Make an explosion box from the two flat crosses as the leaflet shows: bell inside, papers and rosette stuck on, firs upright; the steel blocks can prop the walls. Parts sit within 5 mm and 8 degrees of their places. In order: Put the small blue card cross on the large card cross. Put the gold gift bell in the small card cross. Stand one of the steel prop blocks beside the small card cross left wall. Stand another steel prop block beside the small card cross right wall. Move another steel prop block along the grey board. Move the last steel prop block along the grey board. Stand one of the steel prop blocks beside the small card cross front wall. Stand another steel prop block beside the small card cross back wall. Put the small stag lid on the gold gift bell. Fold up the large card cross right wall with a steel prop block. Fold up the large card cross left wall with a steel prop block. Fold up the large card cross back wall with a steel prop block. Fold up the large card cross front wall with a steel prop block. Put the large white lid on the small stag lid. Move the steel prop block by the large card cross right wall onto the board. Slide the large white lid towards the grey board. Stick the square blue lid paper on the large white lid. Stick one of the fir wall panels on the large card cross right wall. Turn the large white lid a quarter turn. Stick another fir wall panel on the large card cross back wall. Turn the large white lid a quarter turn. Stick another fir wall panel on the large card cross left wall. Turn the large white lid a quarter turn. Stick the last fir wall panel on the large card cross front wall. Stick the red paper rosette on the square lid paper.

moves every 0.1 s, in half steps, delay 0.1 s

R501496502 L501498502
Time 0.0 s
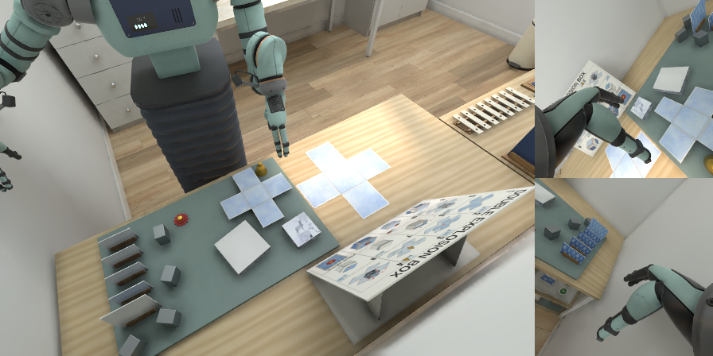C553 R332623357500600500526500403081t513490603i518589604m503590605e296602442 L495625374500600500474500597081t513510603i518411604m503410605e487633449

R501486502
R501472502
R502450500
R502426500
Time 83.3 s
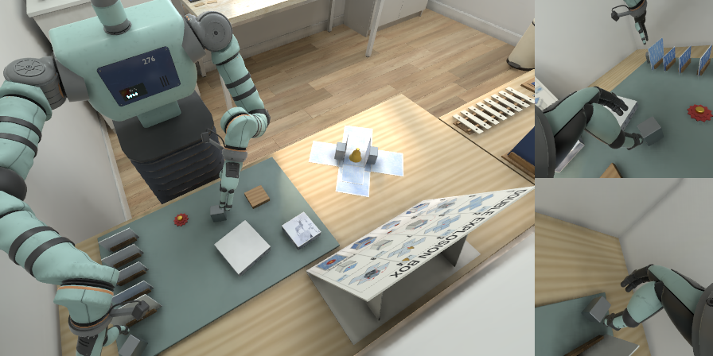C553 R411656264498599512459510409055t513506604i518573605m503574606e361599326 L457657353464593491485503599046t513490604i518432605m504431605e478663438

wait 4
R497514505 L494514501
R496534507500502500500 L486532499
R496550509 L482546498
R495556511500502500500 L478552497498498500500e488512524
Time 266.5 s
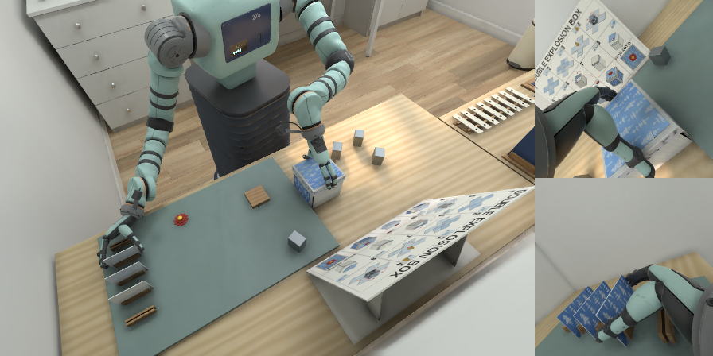C553 R389672319542523412410497456081t513488603i518586605m503585605e390665441 L524661373500600500452500588081t513525594i518398596m504398597e549629459

Lt500498501
hold
Li500504502m500501501
Lt499498501
R500492502 Li500505503m500502501
R500486502
R502478500
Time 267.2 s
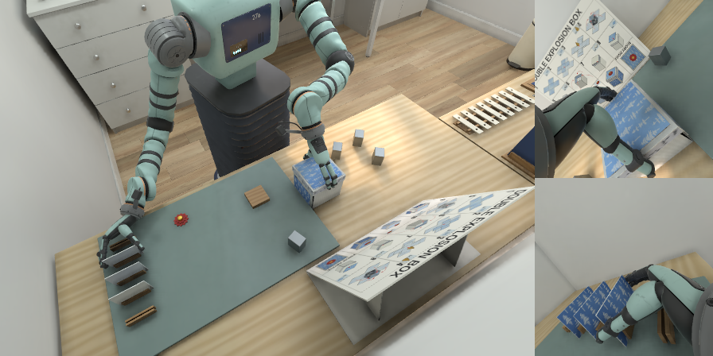C553 R389672319542523412410497456081t512488603i518586605m503585605e390665441 L524661373500600500452500588081t513523596i518398596m504399598e549629459

R502474500
R501476502
R501478502
hold
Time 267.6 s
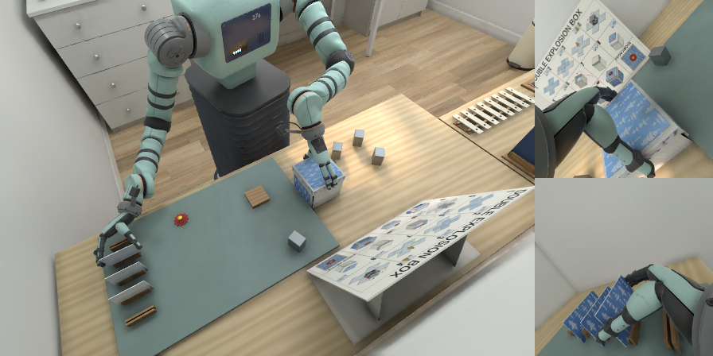C553 R389668319542523412410497456081t512488603i518586605m503585605e388664441 L524661373500600500452500588081t513523596i518399597m504399598e549629459

hold
hold
R514484509e500500502 L512498509
R528476519e504504509 L525498516500504500500
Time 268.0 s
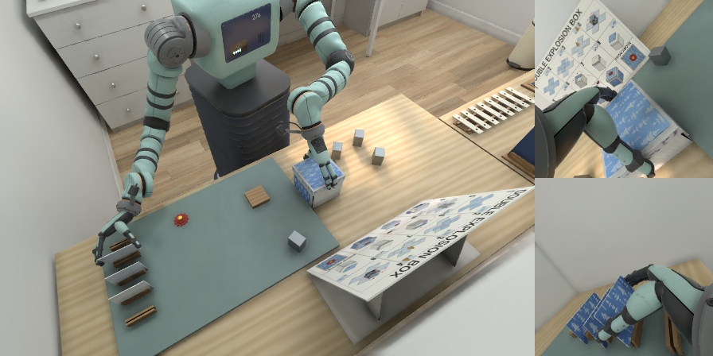C553 R389666319542523412410497456081t512488603i518586605m503585605e387663441 L524661373500600500452500588081t513523596i518399597m504399598e549629459

R545474527e517510516 L525498518500520502500
R562476535e532514522 L521498515501536502500
R582478546e550520530 L518498512502542500500
R595484551500498500500e557522536 L514498509500544500500
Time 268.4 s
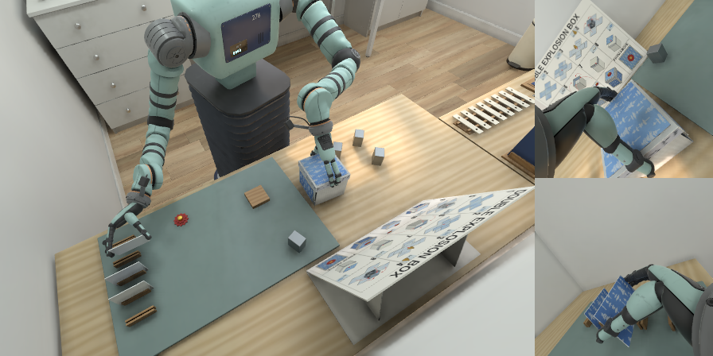C553 R399662324542523412410497456081t512488603i518586605m503585605e391665444 L528661376500600500465500594081t513522596i518399597m504399598e556629463

R591490544500482500500e518508529 L510498509500544500500t500499500i500503501m500502501
R584496536500466500500e469490518 L508498508500544500500
R587502532502456500500e441478505 L505498505500544500500
R595506534502448500500 L505498505500542502500
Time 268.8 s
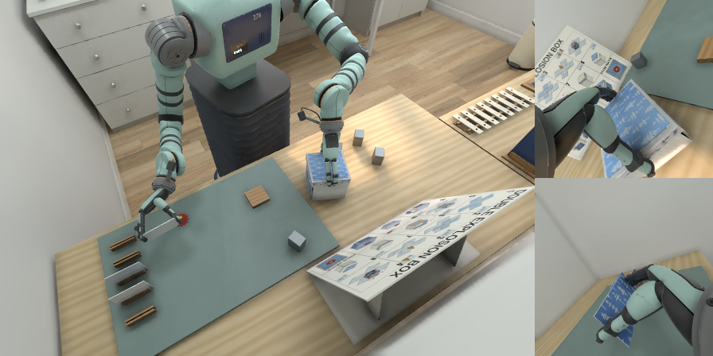C553 R419660333552524418416497446081t512488603i518586605m503585605e395667451 L531661378500600500498500600081t513522596i518398596m503399598e562628467

R599506535501446502500 L505498505501542502500
R601504536501446502500 L501498504502544500500
R603506536503446503500t500507502i499496500 L500498502500544500500
R603506536503446503500e443458427 L498498500500544500500
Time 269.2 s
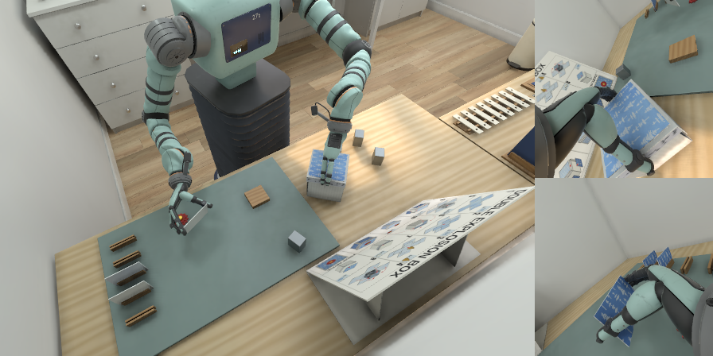C553 R442662341578526443442496419081t512488603i518586605m503585605e383662447 L532661378500600500531500595081t513521596i518398596m503399598e564626468

R603506536501444502500 L496498499500544500500i500504503
R601506534501444502500 L492498498500544500500
R601504534501446502500 L492498498500544500500
R603504534501446504500 L490498498500544500500
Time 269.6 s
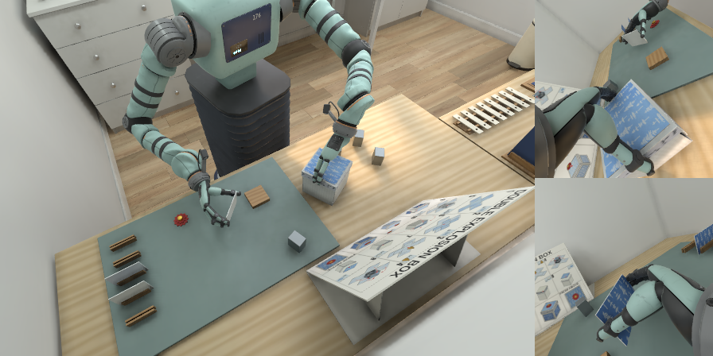C553 R466664349594528478478497402081t512489603i517586604m503585605e375654431 L531661377500600500560500580081t513521596i518398596m503399598e563625465

R605504535501446504500 L488498497500544500500
R603504532501446504500 L485498494500540500500
R600504531501450504500 L483498494500530498500
R590504527501454506500 L483498494500520498500
